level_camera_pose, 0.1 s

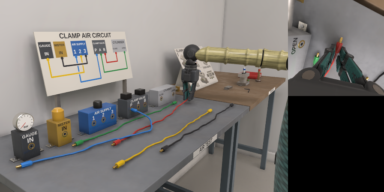R 238 337 1320, -2 100 5, 86 4 -51, 14. Camera 377, 0 25 97, 100 0 0
R559584580498600505586504449014

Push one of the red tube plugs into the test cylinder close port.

R558576578491597521589517459000
